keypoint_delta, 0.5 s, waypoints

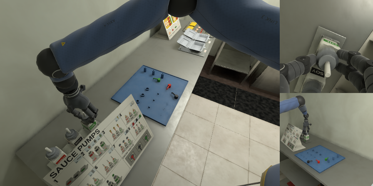R -277 588 368, 0 100 0, 98 0 -20, 38, tips 0 -31 176, 15 30 178, -15 30 178. Base. Camera 729, 0 74 67, 100 -1 0

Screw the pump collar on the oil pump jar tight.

R501500502540499530461500474t500511497i500491498m500492498 B500500500
